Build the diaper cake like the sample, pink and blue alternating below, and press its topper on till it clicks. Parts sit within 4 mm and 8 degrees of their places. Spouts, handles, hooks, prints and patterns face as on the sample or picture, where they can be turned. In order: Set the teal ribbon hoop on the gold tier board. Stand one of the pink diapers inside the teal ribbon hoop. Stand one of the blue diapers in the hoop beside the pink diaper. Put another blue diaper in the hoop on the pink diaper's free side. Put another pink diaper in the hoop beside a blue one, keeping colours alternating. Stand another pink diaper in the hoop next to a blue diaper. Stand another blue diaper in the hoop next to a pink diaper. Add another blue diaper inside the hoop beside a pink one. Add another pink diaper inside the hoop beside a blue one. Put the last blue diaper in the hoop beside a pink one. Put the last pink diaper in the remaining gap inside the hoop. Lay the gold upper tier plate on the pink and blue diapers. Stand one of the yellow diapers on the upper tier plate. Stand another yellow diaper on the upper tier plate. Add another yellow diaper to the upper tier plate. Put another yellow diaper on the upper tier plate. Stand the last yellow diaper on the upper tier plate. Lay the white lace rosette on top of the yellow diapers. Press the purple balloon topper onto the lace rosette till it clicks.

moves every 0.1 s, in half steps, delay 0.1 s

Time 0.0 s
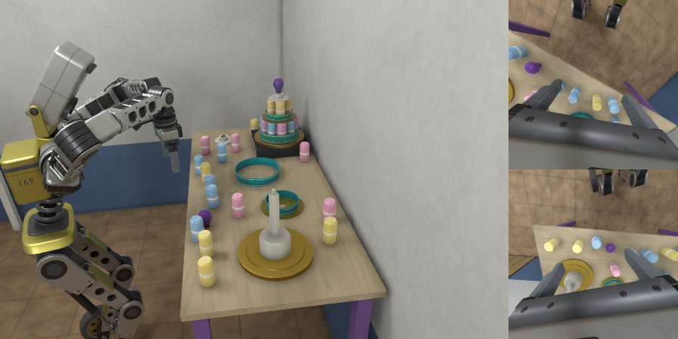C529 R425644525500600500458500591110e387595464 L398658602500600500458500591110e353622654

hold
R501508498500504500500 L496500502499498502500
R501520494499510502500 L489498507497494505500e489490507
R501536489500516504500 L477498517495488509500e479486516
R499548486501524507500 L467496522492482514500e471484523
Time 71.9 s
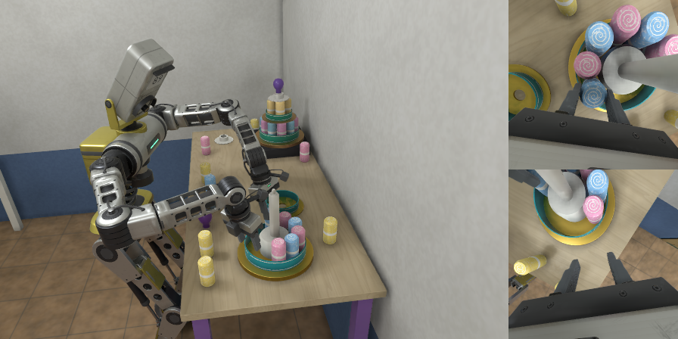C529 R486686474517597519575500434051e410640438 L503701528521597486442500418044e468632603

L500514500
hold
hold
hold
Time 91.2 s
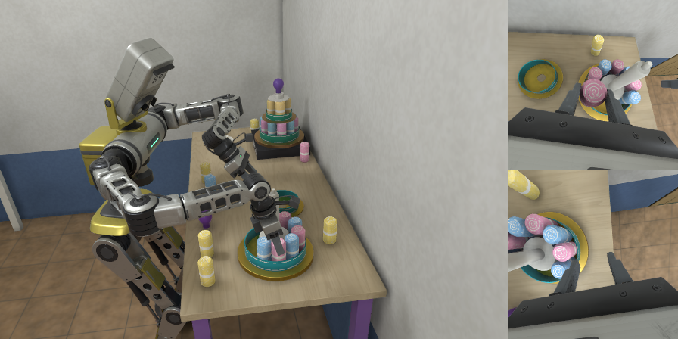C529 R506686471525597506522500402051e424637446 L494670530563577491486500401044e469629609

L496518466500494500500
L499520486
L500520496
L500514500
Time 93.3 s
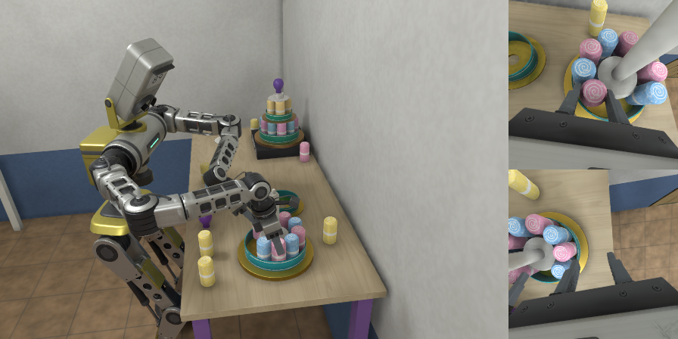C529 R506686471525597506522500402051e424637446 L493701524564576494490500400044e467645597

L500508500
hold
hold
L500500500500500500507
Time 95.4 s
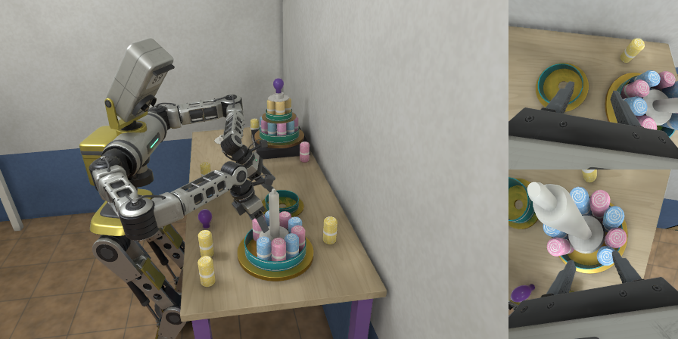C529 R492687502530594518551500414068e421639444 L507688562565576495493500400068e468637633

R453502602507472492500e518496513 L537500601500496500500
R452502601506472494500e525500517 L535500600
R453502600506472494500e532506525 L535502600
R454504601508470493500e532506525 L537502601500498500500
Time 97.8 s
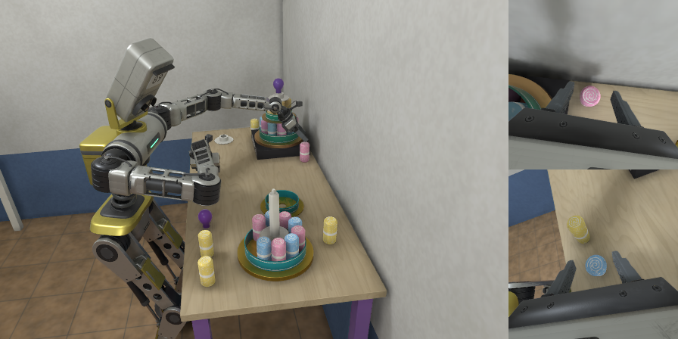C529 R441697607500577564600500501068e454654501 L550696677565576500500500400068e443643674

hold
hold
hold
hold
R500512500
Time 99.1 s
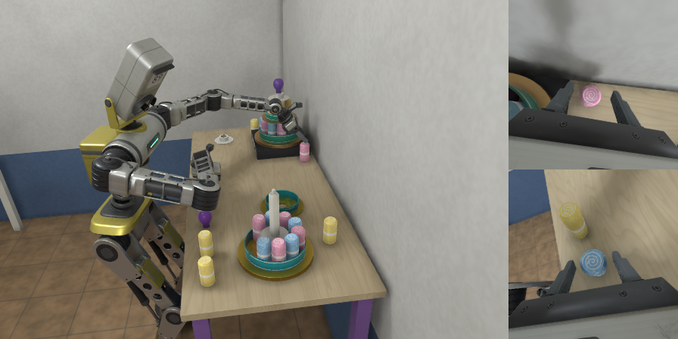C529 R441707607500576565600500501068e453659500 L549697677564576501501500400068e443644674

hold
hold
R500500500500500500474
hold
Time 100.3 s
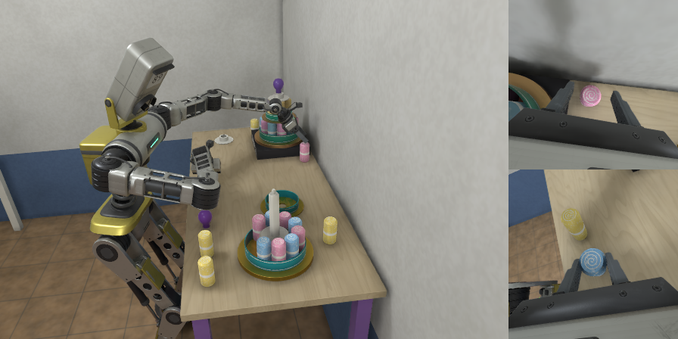C529 R442701605501576565600500498044e453657499 L550697677564576501501500400068e443644674

R536456428500518500500
R543462416500520500500e484468415
R545468413500520500500e476470413
R546472411500518500500e468476415
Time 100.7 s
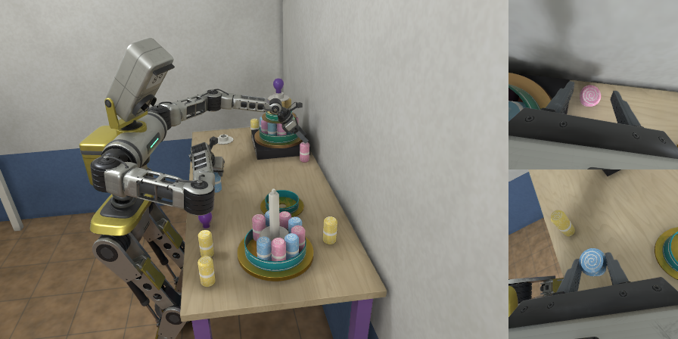C529 R450691589510576564599500484044e451650484 L550697677564576501501500400068e443644674

R544472410499518502500e461480418
R544472410500520500500e455480422
R546474411500520500500e452478427
R546474411500520500500
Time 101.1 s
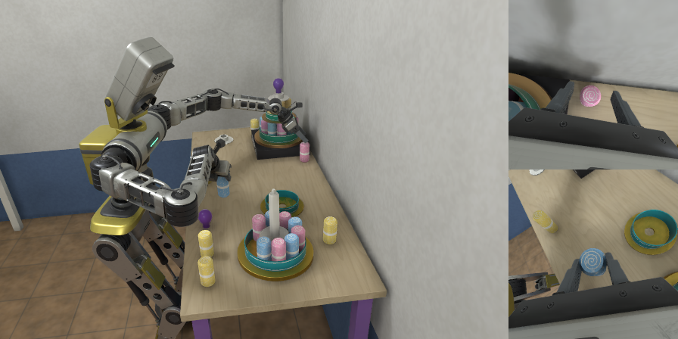C529 R460685569519576562595500470044e443645465 L549697677564576501501500400068e443643674

R546472411500520500500
R544472410498520499500
R545474408498520499500
R547474409500520500500
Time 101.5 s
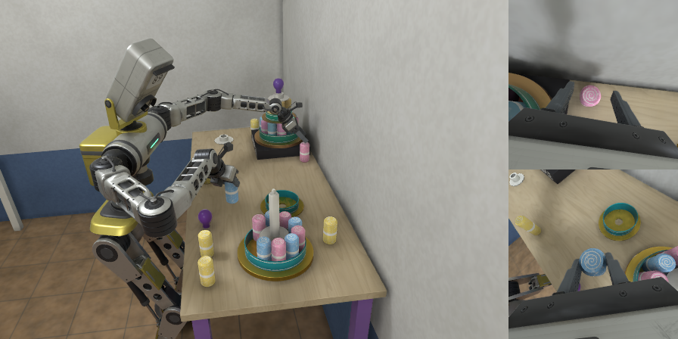C529 R470679549529576558590500456044e430642451 L550697677565576501501500400068e443644674

R545474408499520502500
R545472408500520500500
R544476410500520500500e453486473
R542482418500518500500
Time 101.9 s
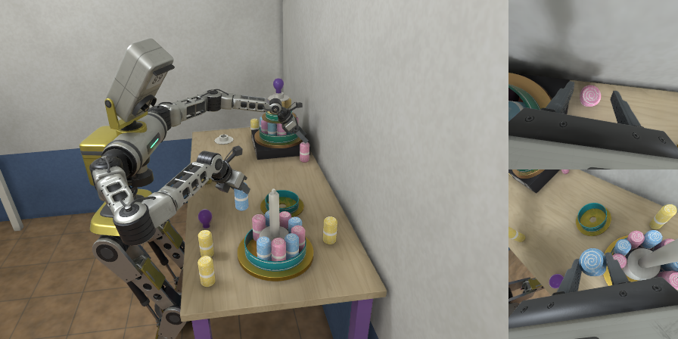C529 R480673528537576553582500443044e418641442 L550697677564576501501500400068e443644674

R536490428498516499500
R526504450498512499500
R514514471500508500500
R506520490
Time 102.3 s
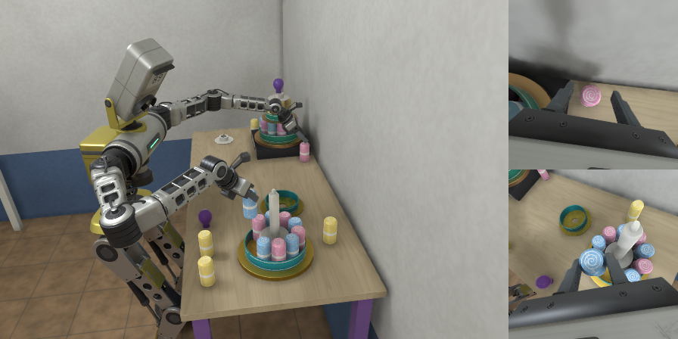C529 R487672515542576549575500434044e412639439 L549697677564576501501500400068e443644674

R502520497
R500512500
hold
hold
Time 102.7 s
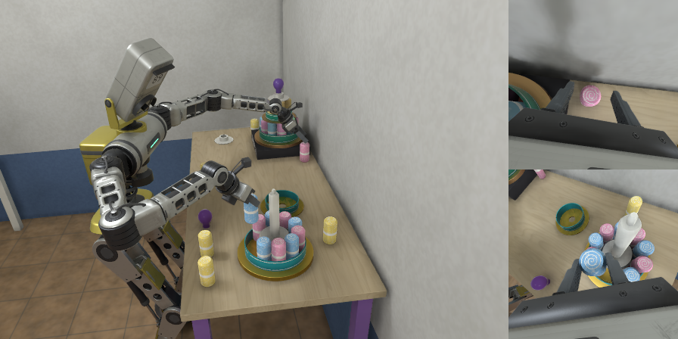C529 R487675514543576548575500434044e411641438 L550697677564576501501500400068e443644674

R499510502
R499520502
R500526500
R500530500
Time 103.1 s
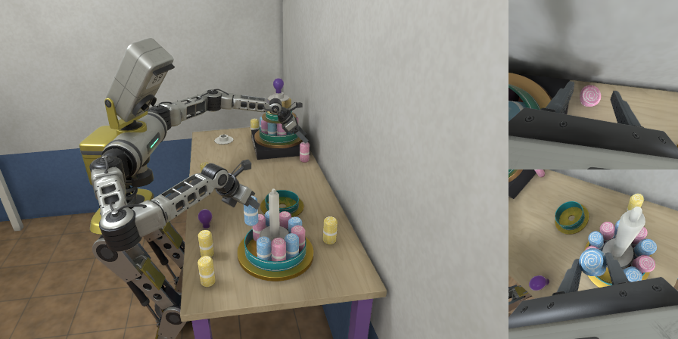C529 R487678514543576548575500434044e411642438 L550697677564576501501500400068e443644674

R500540500
R500550500
R498554499
R498554499
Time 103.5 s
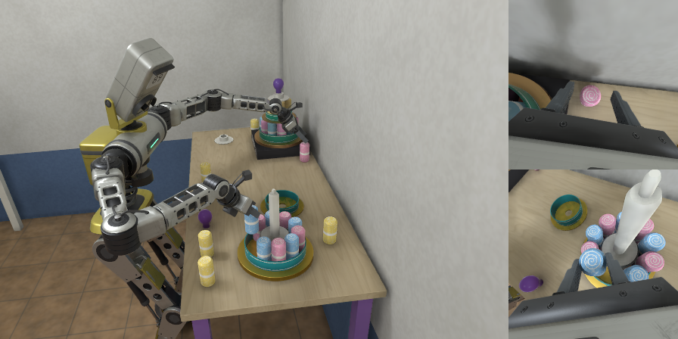C529 R487688514543576548575500434044e411645438 L550697677564576501501500400068e443644674

R500554500
R500552500
R500540500
R500528500
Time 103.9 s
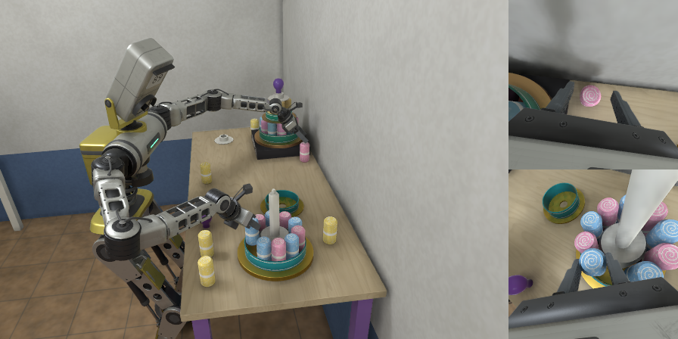C529 R487699514543576548575500434044e411649439 L550697677564576501501500400068e443644674

R500520500
R500514500
R500508500
hold
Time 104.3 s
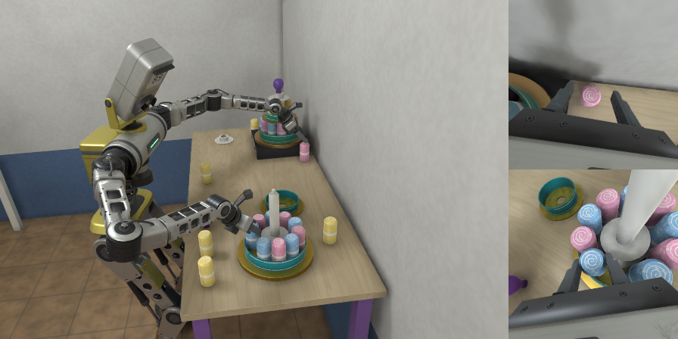C529 R487703514543576548575500434044e411651439 L550697677564576501501500400068e443644674

hold
R500502500500500500510 L500512500
R500498500500500500507 L502524501
R500484500 L502532501
R500464500e501480498 L500536500500502500500
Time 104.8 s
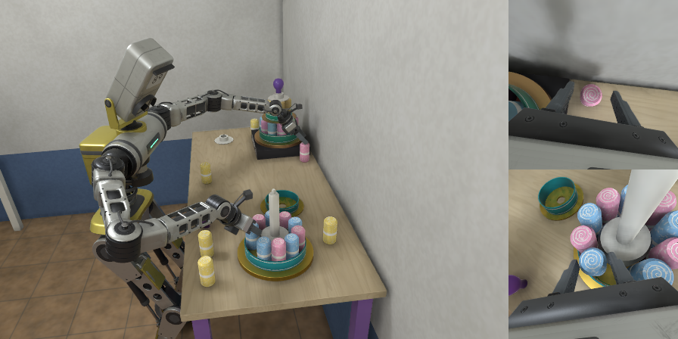C529 R487703514543576549575500434054e411651439 L550699677564576501501500400068e443645674

R497448498499504502500 L500532500
R491436495496508502500 L500526500
R476424486494516506500 L500518500
R456416480493522508500 L500514500500500500473
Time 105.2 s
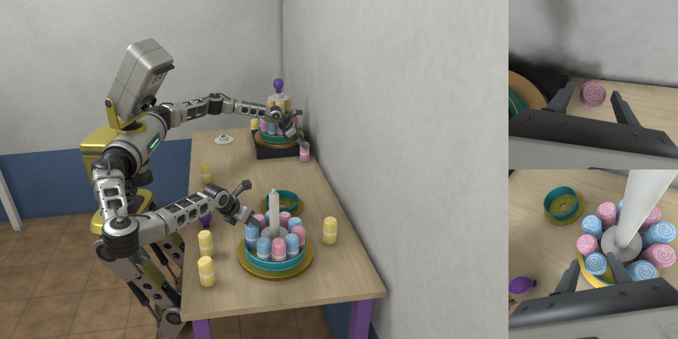C529 R486693514544577546573500432051e410646438 L550706677564576500500500400068e444648673

R445414476493524508500
R440418473493524508500 L500498500
R436420471495524509500 L500484500
R434420470495526509500 L499468497
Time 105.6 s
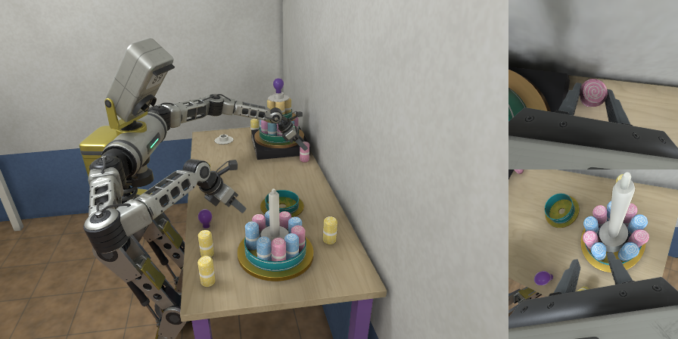C529 R475674508547582534560500420051e403639435 L550708677564577500500500400044e444648672

R433420471494526510500 L494456487500504500500
R437424473494524510500 L485454473500510500500e483472518
R448438478497518510500 L471460449500514500500
R460452482498514508500 L459466426500518500500
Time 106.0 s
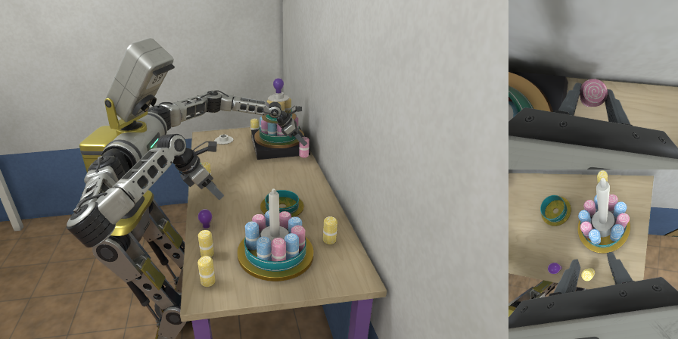C529 R460657502547586522543500410051e396633434 L548699674564576498497500400044e442644675

R473468487500510504500 L453474413500520500500
R483480493499506502500 L451480408500522500500
R492490498 L449484407500522500500
R497498501499500502500 L449484407500522500500
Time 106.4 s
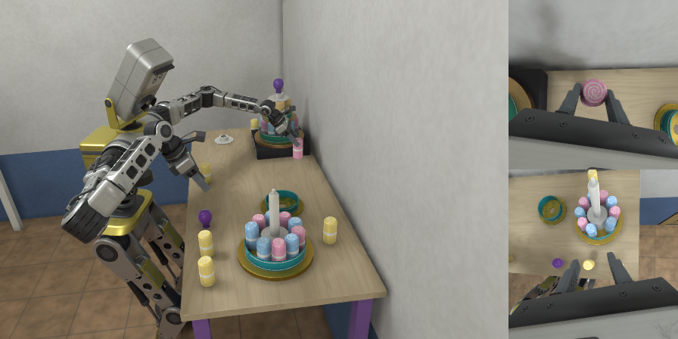C529 R454649499545587517535500406051e394631434 L538693656564576489482500402044e434641680

L449484407499522502500
L449484407499522502500
L448484409500522500500
L448486409500522500500e499490497
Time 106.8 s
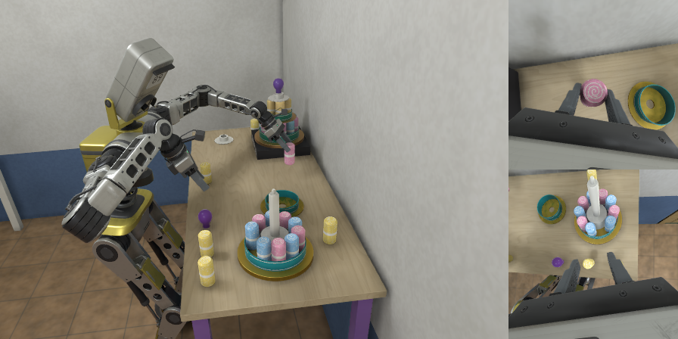C529 R453648499545588517535500406051e395631434 L527690636561577478466500406044e431640682

L449486407499522502500
L453484404499522502500
L456484404500522500500
L456486404500522500500
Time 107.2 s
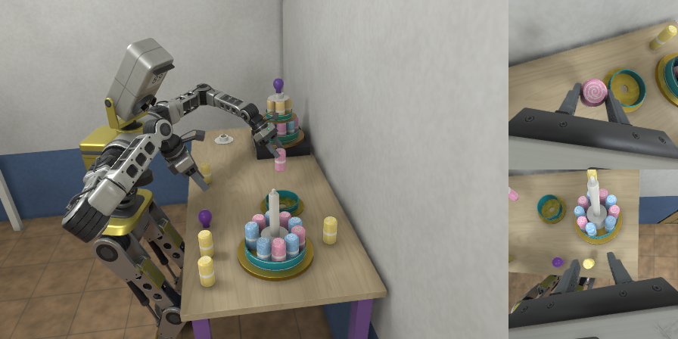C529 R453649499545588517535500406051e395631434 L516686615556577469451500413044e432639682

L458486403499520502500
L462484400500520500500e542484471
Re497496501 L467484401500522500500
L469482400500522500500
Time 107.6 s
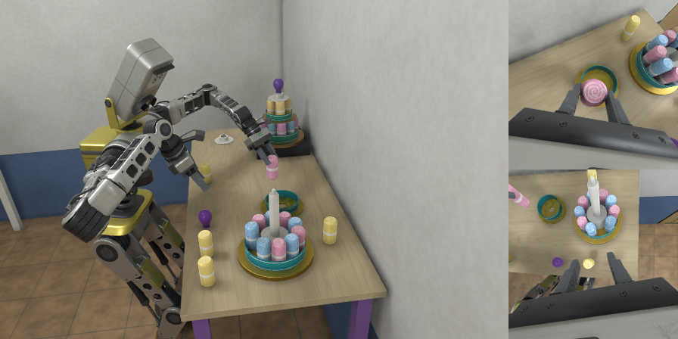C529 R453649499545588517535500406051e395631434 L506683594550577460438501422044e440637676

L470484398498522499500
L473484397498522499500
L478484398499522502500
L479484399499522502500
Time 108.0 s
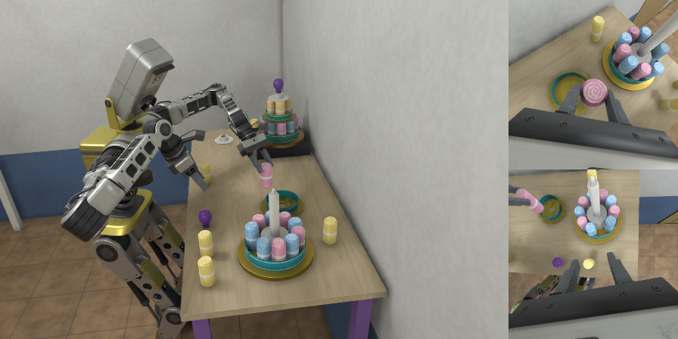C529 R453648499545588517535500406051e394630434 L500679571543576452426501433044e452634665

L482484398500522500500e546486427
L485484397500520500500e542482422
L485484397500520500500e536486419
L484484399498522499500e530490418
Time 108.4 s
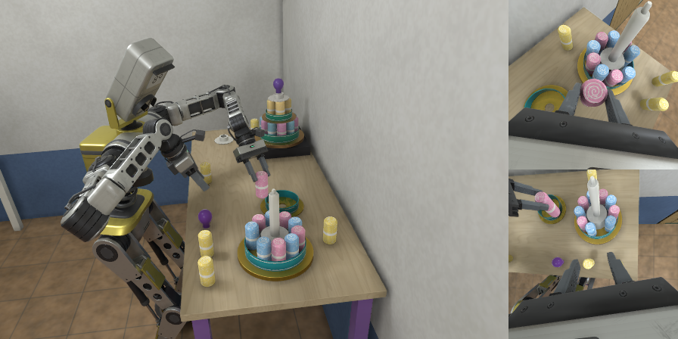C529 R453648499545588517535500406051e394630434 L496676548534577446416500446044e462632648

L482484398498522499500
L482484398500520500500
L482486398500520500500
L484486399498522499500
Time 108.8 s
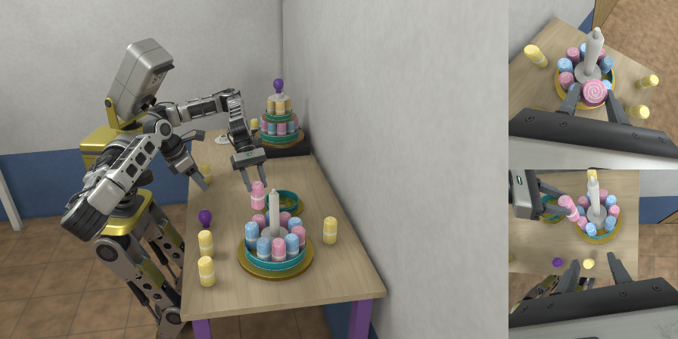C529 R453649499545588517535500406051e394630434 L492673525525577441408500461044e468630629

L486492407498520499500
L486498419500516500500
L490508444500512500500
L494518469498508499500
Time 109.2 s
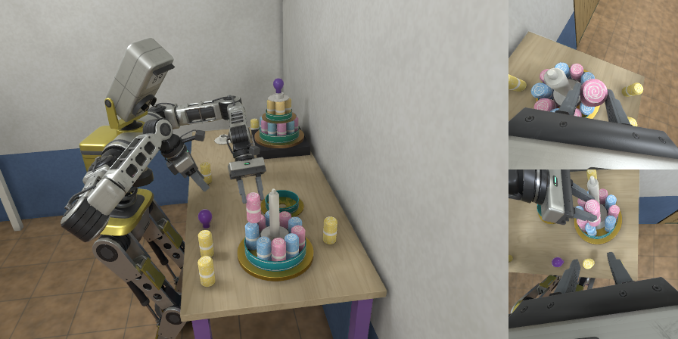C529 R453649499545588517535500406051e394630434 L489671505516577438403500475044e469631610

L500520488
L499518497
L500512500
hold
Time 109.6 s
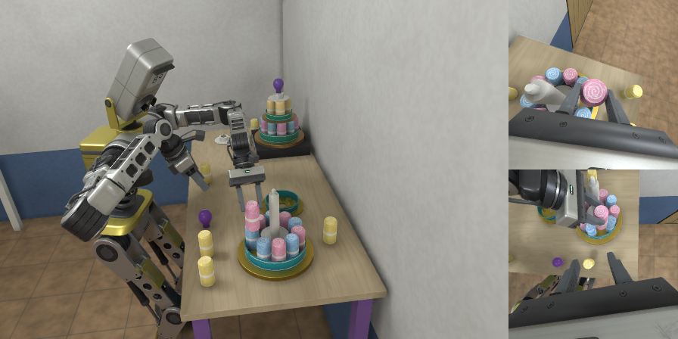C529 R453649499545588517535500406051e394630434 L488675500514577437402500478044e469634606

hold
hold
L500508500
L502518501
L502526501
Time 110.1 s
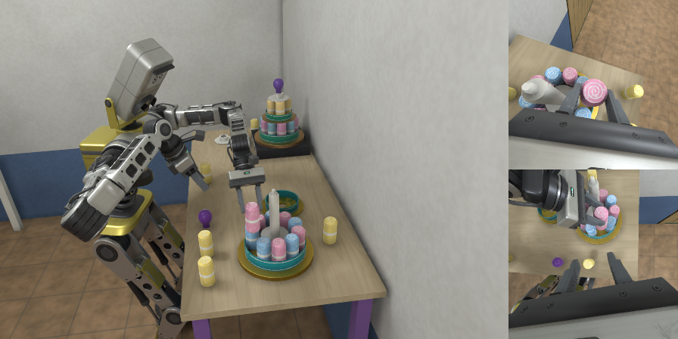C529 R453649499545588517535500406051e394630434 L488676500514576437402500478044e469635606

L500532500
L500542500
L500550500
L500554500
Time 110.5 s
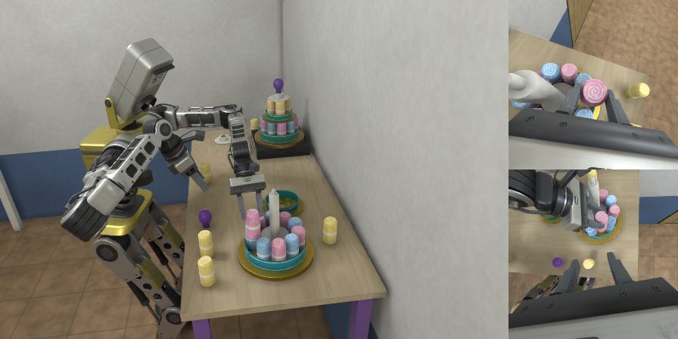C529 R453649499545588517535500406051e394630434 L488683501514576437402500478044e469639606

L500554500
L500552500
L500550500
L500538500
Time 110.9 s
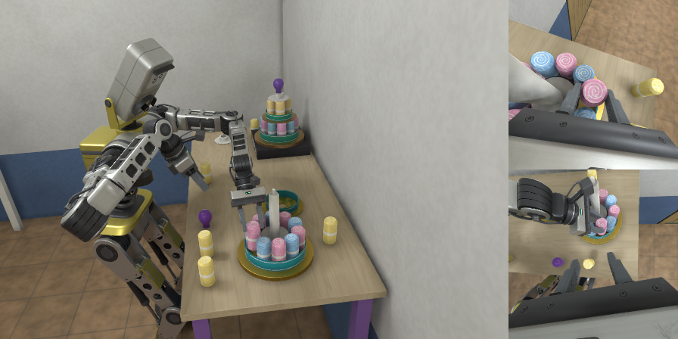C529 R453649499545588517535500406051e394630434 L488695501514576437402500478044e469645606

L499526502
L499518502
L500514500e499502497
L500508500e500498496
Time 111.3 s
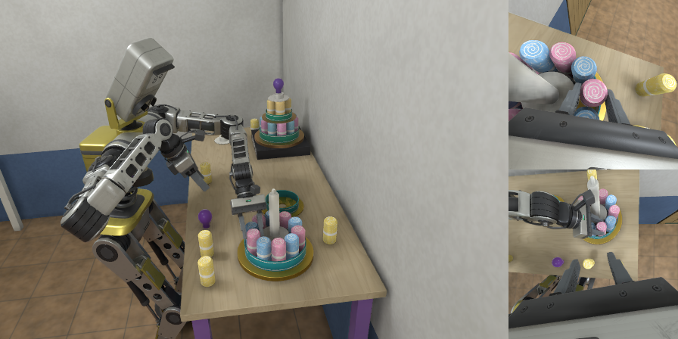C529 R453649499545588517535500406051e394630434 L488702501514576437402500478044e469649606

L500502500e500498500
hold
hold
L502500501500500500507
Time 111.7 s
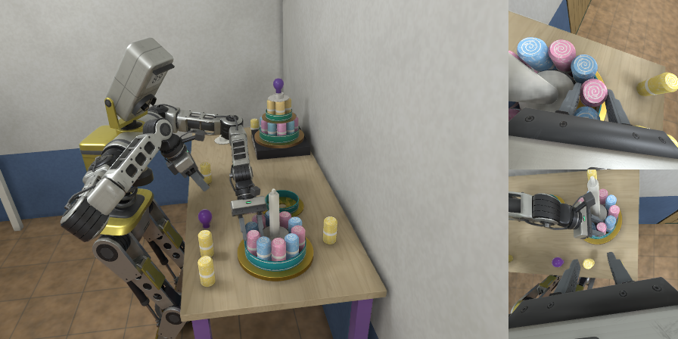C529 R453648499545588517535500406051e394630434 L488703501514576437402500478044e469648605

hold
hold
hold
L500496500
L500482500
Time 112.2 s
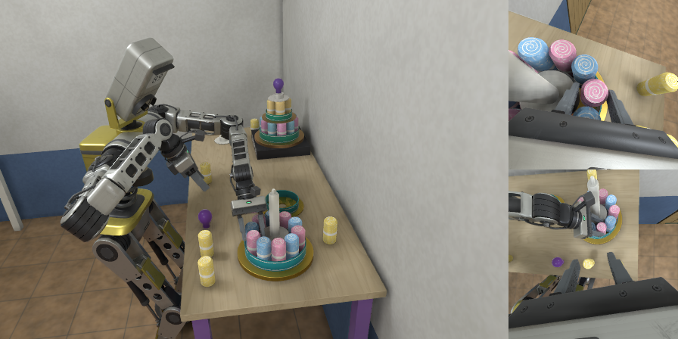C529 R453649499545588517535500406051e394630434 L488703501514576437402500478051e469648605

L500468500
L501456503500498500500
L503452511502494501477
L510462535502488501500
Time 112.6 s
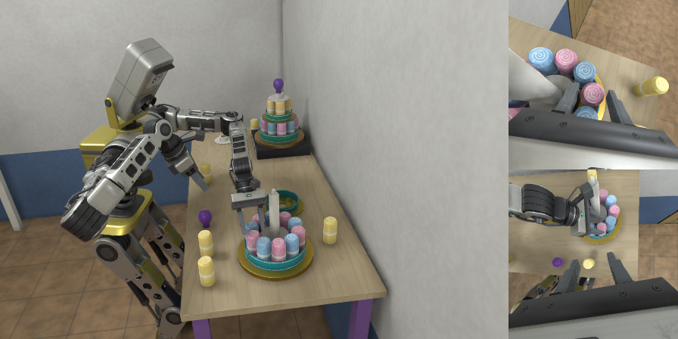C529 R453649499545588517535500406051e394630434 L488695501515576437403500477051e469645606

L518474561502480501500
L528490585502474501500
L532502598502472501500
L533508604503472502500e494488579
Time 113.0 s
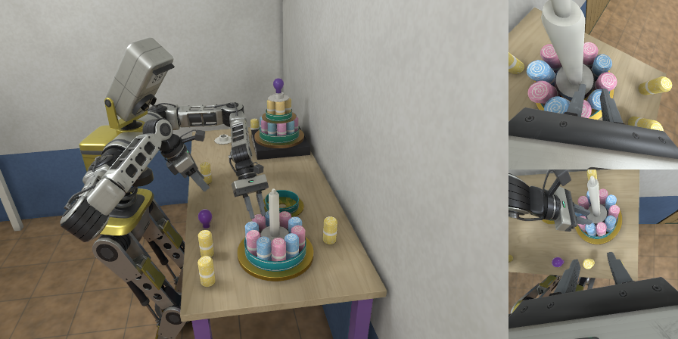C529 R453649499545588517535500406051e394630434 L493691516524577441408500461028e470640617

L532510606503470502500e489486576
L530512605503470502500
L531514603503470502500
R502498501 L531516603503470502500
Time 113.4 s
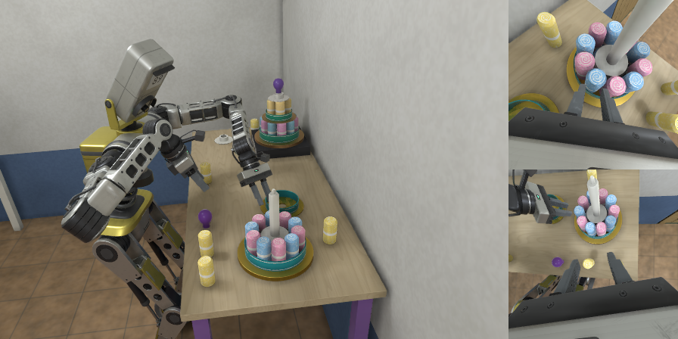C529 R453649499545588517535500406051e394631434 L500693540536579450419500442028e468638635

L528526601503470502500
L527540594503470502500e478514554
L524552580503472502500e481516542
L515556550502480501500
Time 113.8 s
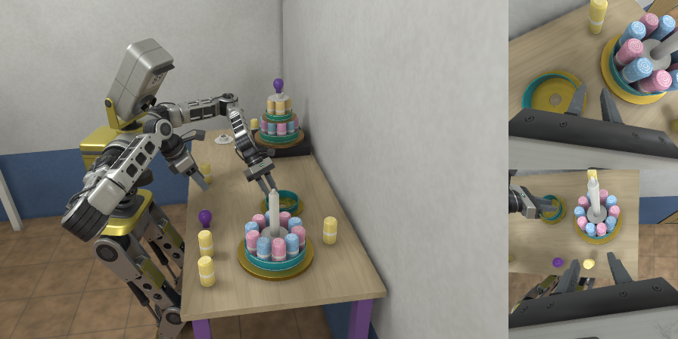C529 R453648499545588517535500406051e394630434 L506700561545580461434500424028e463640649

L506554522501486503500
L503540506
L502528501500498500500
L500512500
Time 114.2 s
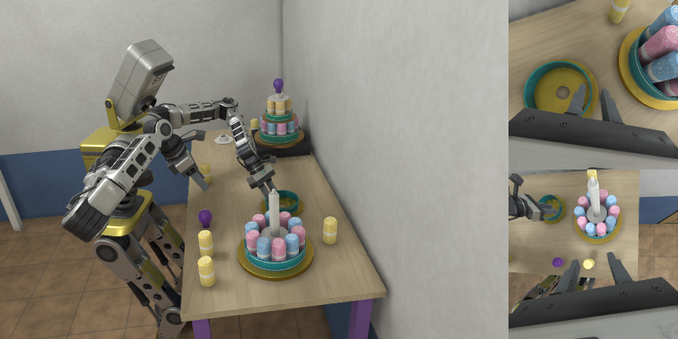C529 R453648499545588517535500406051e395630434 L508710566547581465441500419028e461646651

L498504499
hold
hold
L500510500
L499522502
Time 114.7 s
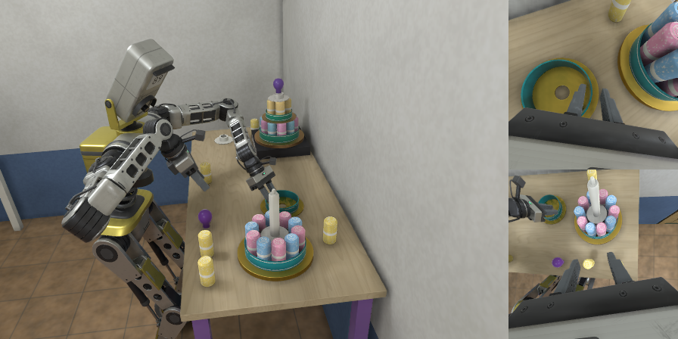C529 R453648499545588517535500406051e395630434 L508711566547581465441500419028e461647651

L497534501
L498538499500498500500
L500532500e501512494
L498524499
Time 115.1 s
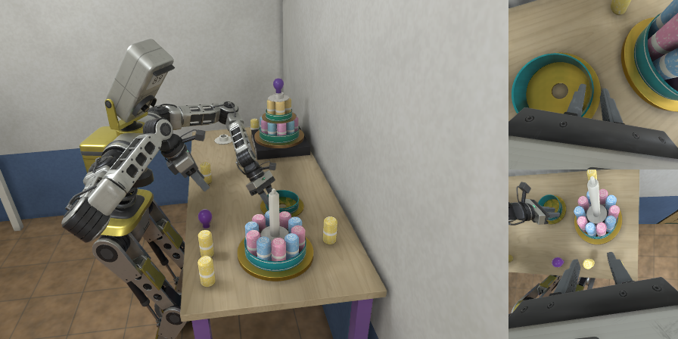C529 R453648499545588517535500406051e395630434 L507718566548581466442500419028e461651650

L498518499
L499516502
L502508501
hold
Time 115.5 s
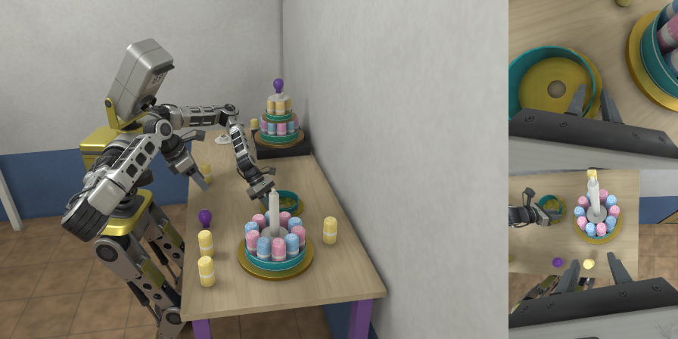C529 R453648499545588517535500406051e394630434 L507722566548581466442500418028e461653649

hold
L500500500500500500472
hold
hold
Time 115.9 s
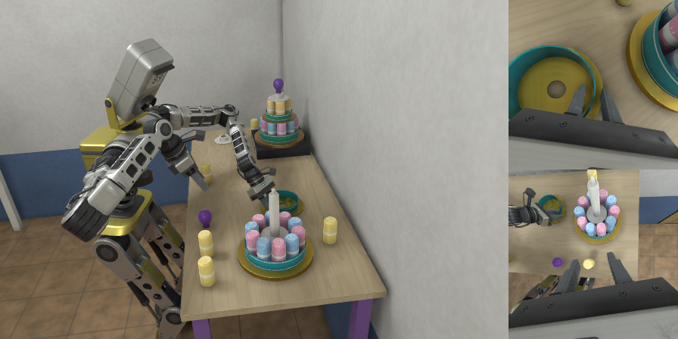C529 R453648499545588517535500406051e394630434 L507723566548581466442500418023e461653649

hold
L500498500
L500484500
L500464500500502500500
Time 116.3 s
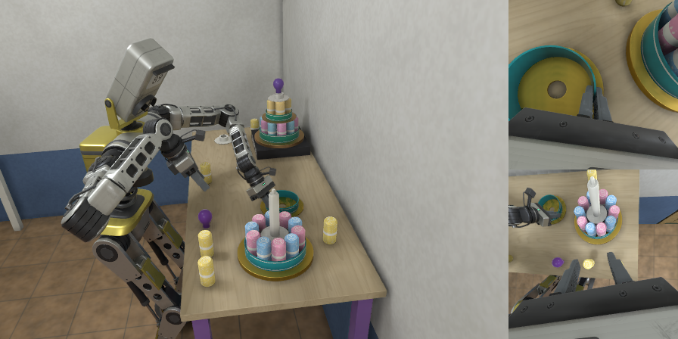C529 R453648499545588517535500406051e394630434 L507722566548581466442500418005e461653649

L498438499501508498500
L498418499501514498500e496446519
L498404499500518500500
L498396496500518500500
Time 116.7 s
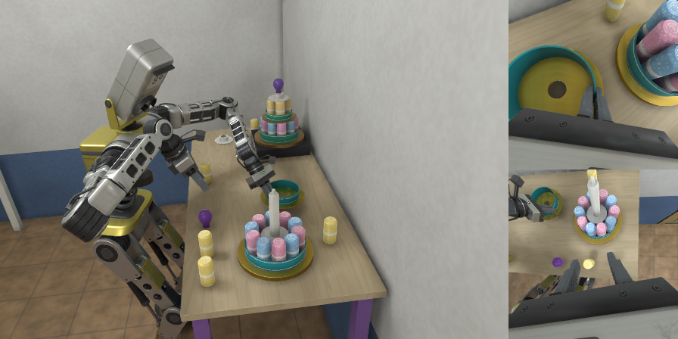C529 R453649499545588517535500406051e394630434 L507707566546581463436500423005e461645652

L498394496500518500500
L497396494502520501500
L497398485500520500500e495452502
L492400473500518500500e501450487
